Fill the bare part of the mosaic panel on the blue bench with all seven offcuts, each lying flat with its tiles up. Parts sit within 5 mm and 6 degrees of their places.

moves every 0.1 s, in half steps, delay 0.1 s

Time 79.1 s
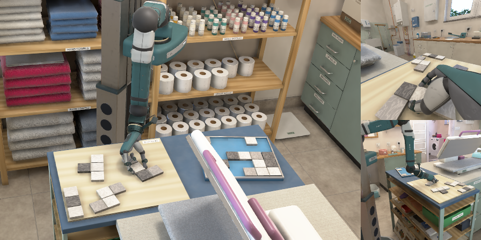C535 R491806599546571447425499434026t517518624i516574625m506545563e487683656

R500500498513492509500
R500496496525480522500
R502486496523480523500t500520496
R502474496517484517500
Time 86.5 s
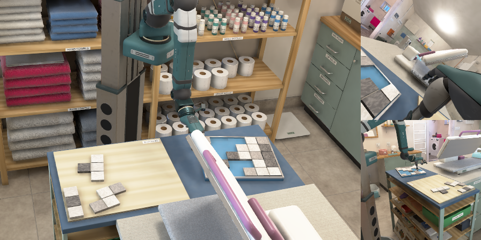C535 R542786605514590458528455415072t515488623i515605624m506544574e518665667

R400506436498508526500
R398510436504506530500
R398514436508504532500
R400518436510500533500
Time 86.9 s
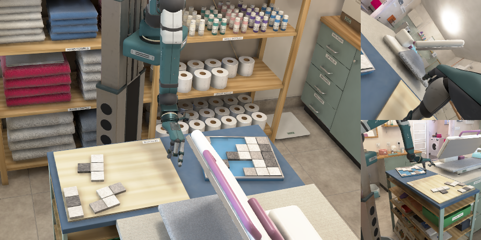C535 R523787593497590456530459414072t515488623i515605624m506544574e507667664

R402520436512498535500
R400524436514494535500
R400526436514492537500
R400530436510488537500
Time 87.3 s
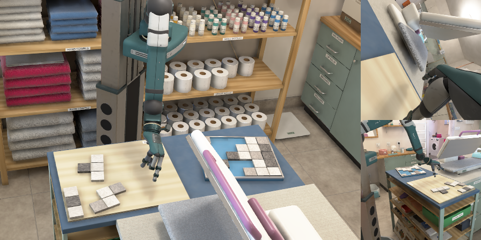C535 R498792578472589464541478412072t515488623i515605624m506544574e497672660

R402530440508486536500
R408530446504488532500
R421528453500490526500
R448520467497494518500
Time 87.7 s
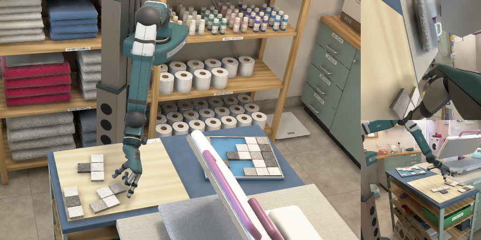C535 R477799564452581467553496415072t515488623i515606624m506544574e488683656

R473510484
R490502495498498504500
hold
hold
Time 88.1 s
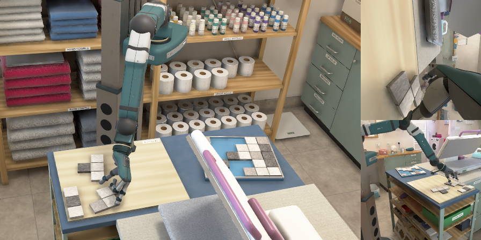C535 R469802560446576464555500417072t515488623i515605624m506544574e485689654

hold
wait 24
R500504500
R500510500
R502518498
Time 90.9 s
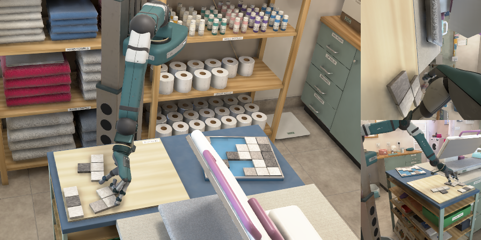C535 R469802560446576464556500417072t515488623i515605624m506544574e485689654

R502522498t500502501i500498501
R500520500
R500514502t500507502i500493502
Rt500509502i500491502
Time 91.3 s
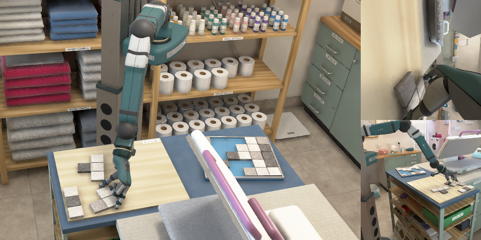C535 R469806560446576464556500417070t515489623i515604624m506544574e485693653

Rt501523504i501478504m500500498
Rt502535502i502466503m500500497
Rt502531502i502469503m500500497
R498504500502502496500t502526502i502474503m500500497
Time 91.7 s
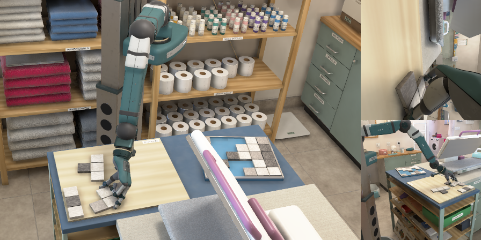C535 R469806560446576464556500417063t514494625i514600625m506544573e485693653

R498502498505506492500t502522502i502477503m500500497
R498502496511514483500t502520503i501479503m500500497
R494500496514522475500t502518503i501481503m500500497
R492500497516528471500t503517503i501483503m500500497
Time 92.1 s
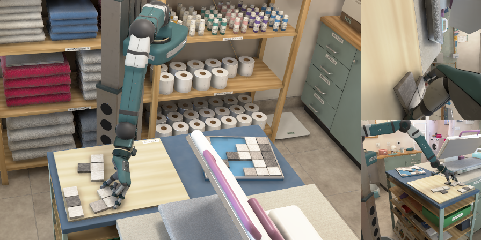C535 R469806560448579467553499415063t513494624i515599625m506544569e485693653

R490500495516532467500i500483503m500500497
R490500497516538465500t504518503i500482503m500500497
R490502497512542463500t504520503i500479503
R490502499508544463500t504522503i500477503m500501498
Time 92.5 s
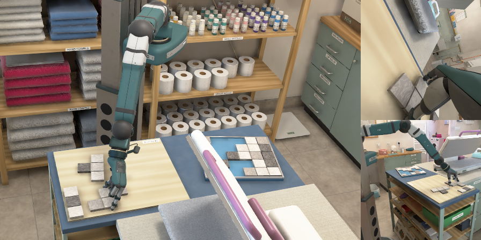C535 R469806559466593489530499405063t513494625i515600625m506544565e483694653

R490502499506548464500t505523503i500476503
R490502499502550462500
R490504501498552464500i500477503
R490504503494552464500
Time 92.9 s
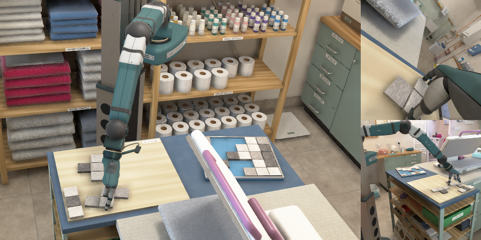C535 R468806559491600500495500400063t513494625i515600625m506545563e481695653

R492504505492552464500
R492506506488550465500
R492506506484548467500
R494508506480544469500
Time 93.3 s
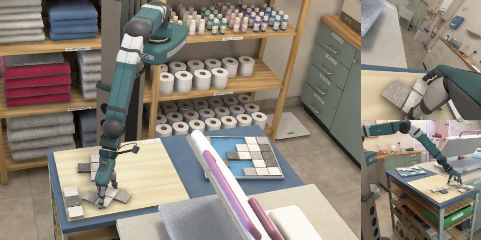C535 R468806559517598492459500409063t514494625i515600625m506545563e480695654

R494508506478540469500
R495510508476538471500t505523503
R495510508476534473500
R494510506479524479500
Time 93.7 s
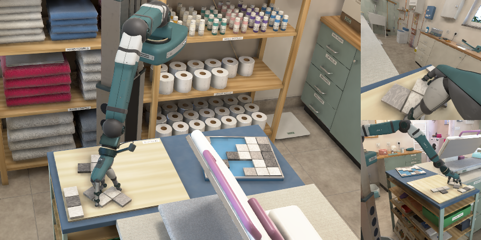C535 R468806559533590470433500426063t513494625i515599626m506545563e479693654

R494510504483516487500t504528502i501473502
R496508502498504498500t503539501i501462501
R498506500511490509500t502541500i501460500
R500504496519476521500
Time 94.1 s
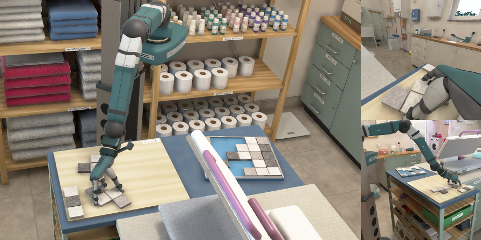C535 R468806560537583458425500434063t517494625i516599626m506545563e478694654

R502500494526468526500
R502492496519476519500
R504480498508490507500t498540499
R506464498502496502500
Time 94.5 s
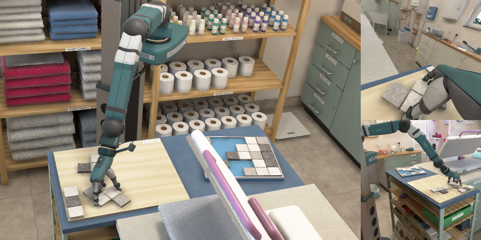C535 R467806560530592476438500422062t518495625i513599626m506545563e478693654

R510454501t497540499
R523466511500496500500
R541484519500494500500
R572494529500490500500
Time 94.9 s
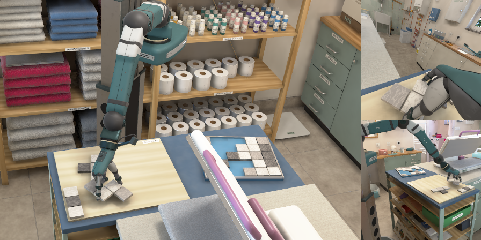C535 R468799560529593477440500420062t516495625i513599626m506545563e480686656

R597496540500486500500
R611498549502482500500
R617498551502480500500
R619498550500480500500
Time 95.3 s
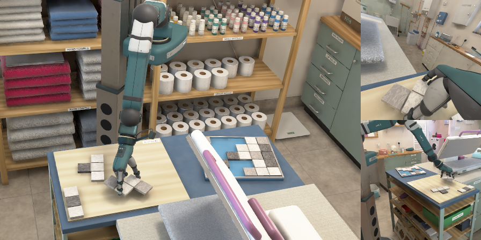C535 R485798567531593480447500415062t514495625i514599626m506545563e488679657

R622498552500478500500
R622500552500478500500
R624500552500478498500
R622500552502478500500
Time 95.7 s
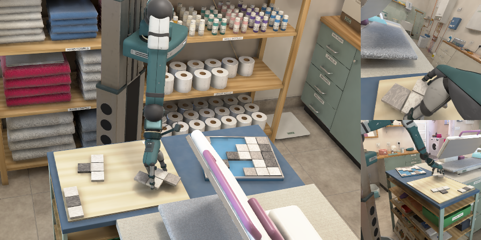C535 R514798580534593486463499407062t514495625i514599626m506545563e500674659

R624500552502476500500
R624500552500476500500
R624500552500476498500
R622502552502476500500
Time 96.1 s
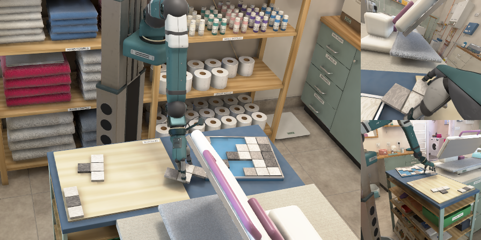C535 R536798590536593492477500403062t514495625i514599626m506545563e514671663

R622502552500476500500
R622500552500476500500
R618500553500476500500
R603502546500480500500
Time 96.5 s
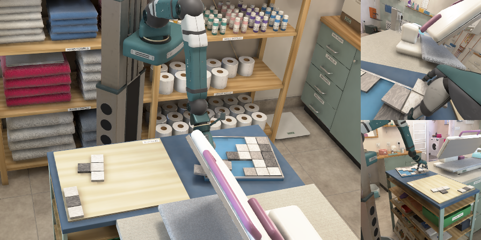C535 R562798602537593498496500400062t514495625i514599626m506545563e527671667

R585502537500484498500
R556500524500490498500
R529498514500494500500
hold
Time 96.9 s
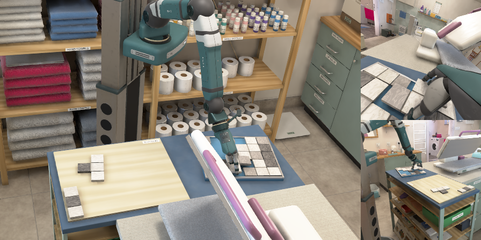C535 R583799611537593504510500401062t514495625i514599626m506545563e536673671

R504498502
hold
hold
R504498500500502498500
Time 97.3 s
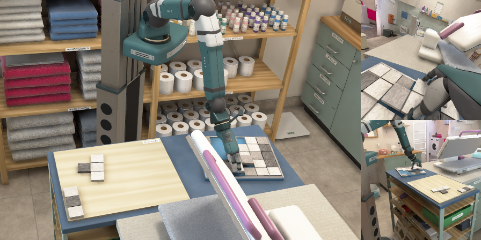C535 R584799611536593504512500401062t514495625i514599626m506545563e537673672

R506498502500504496500
R506500502
R504504502500502498500t500540500i504460500
R502510500
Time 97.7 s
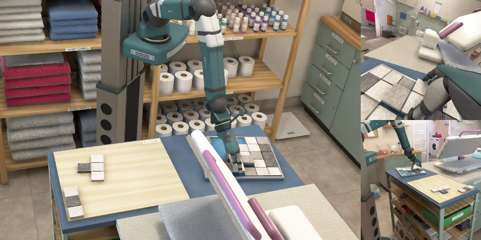C535 R585799612538592504510500401062t514495625i514599626m506545563e537673672

R500514500
R498512500
R500508500t502531502i500470502
Rt501510502i500490502
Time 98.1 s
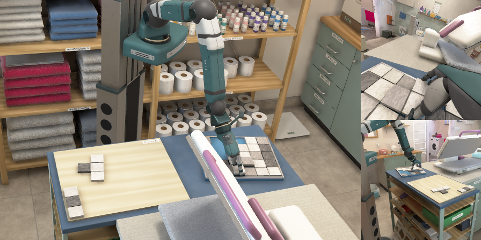C535 R586802612539592504510500400062t511495624i517598626m506545563e538676671

Rt501499500i500501500
R498502500t501497499i500503499
Ri500503499
Rt500497499
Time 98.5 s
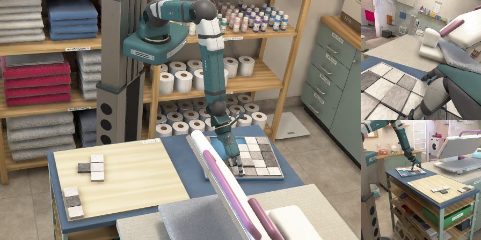C535 R586802612539592504510500400064t511493624i516600626m506545563e538676671

Rt500498500
hold
hold
hold
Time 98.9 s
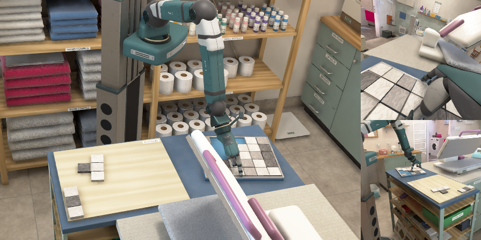C535 R586802612539592504510500400067t512490623i516600626m506545563e538676671

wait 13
Rt499501500
hold
hold
Rt500501500
Rt500502500
hold
Rt500503500
Rt500503501
hold
hold
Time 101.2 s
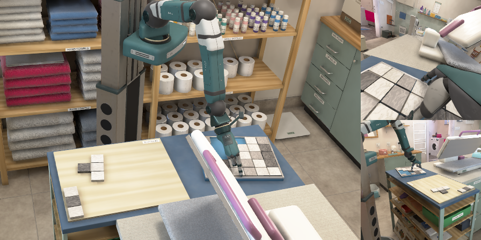C535 R586802612539592504510500400065t512492623i516600626m506545563e538676671

Rt501503501
Rt501503501
Rt501503501
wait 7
Rt500501500
hold
hold
hold
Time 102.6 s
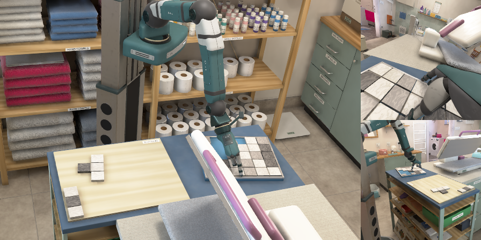C535 R586802612539592504510500400064t512494624i516601625m506545563e538676671

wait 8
R500496498
R500490498t503506502i499496500m500499511
R496486498t503512501i499490500
R490484497500502500500t502510500
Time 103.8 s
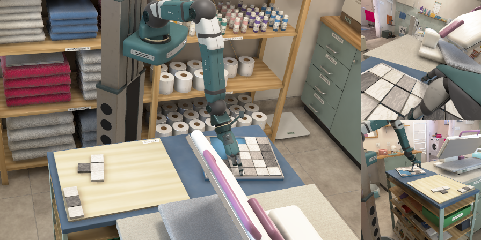C535 R586801612539592504510500400062t513495625i516599626m506544565e538675671

R467486486500508498500
R438490476500516496500t500505499i500493499
R410492466500524494500t500499500i500498500
R393490457500528494500t501513500i501485500m500500498
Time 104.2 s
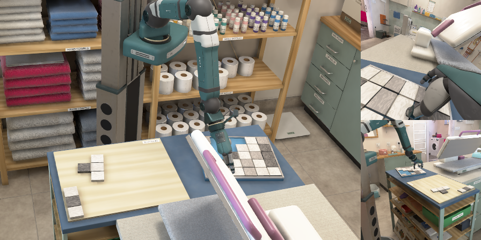C535 R576798608541591500501500400044t515507625i515587626m506544574e534673670

R385490453500530494500t500502500i500496500m500500501
R381492454500530494500
R381492454500530494500t500498499
R381494454498530494500
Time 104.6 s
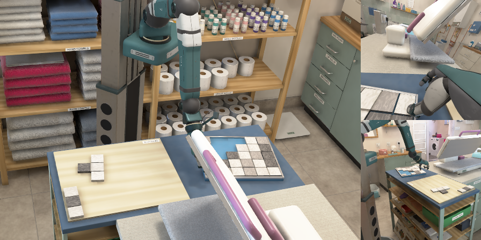C535 R552796598545589490479500402037t515510625i516582626m506544574e521670665

R381496454498530494500
R381496454498528494500
R381498454498528494500
R379500454496528494500
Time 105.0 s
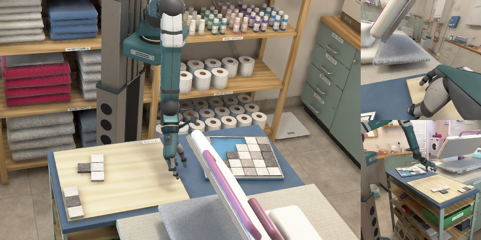C535 R527795587546586479458500409037t515511624i516582626m506544575e508671662

R379502454496528496500
R379502454496526496500
R381504456496526496500
R381508456496526494500
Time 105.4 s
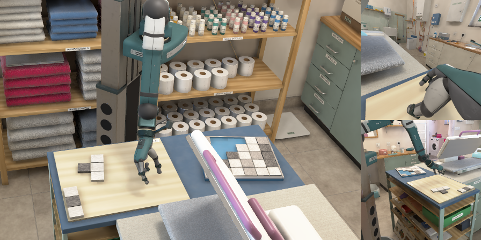C535 R501795577544584467440500420037t515511624i516582626m506544575e495674659

R381508456496524494500
R381510456496524496500
R381512456494522496500
R381512456494522496500
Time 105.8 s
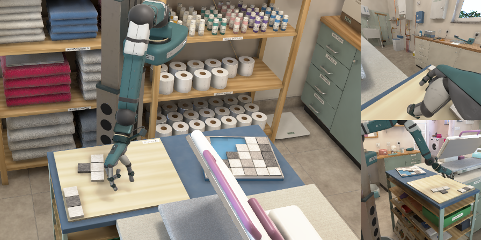C535 R479797567541581459428501431037t515511624i516582626m506544575e484681657

R381512456494522496500
R383514457494520496500
R389514459494518498500
R404512464494516498500
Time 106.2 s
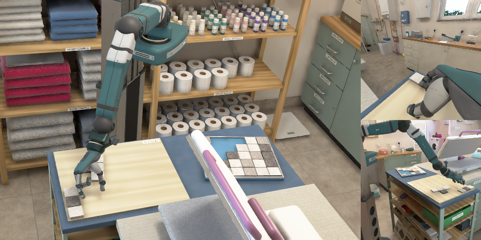C535 R451800556535578448417501444037t515511624i516582626m506544575e473692656

R434508478496510498500
R463504490498506500500
R484500497
hold
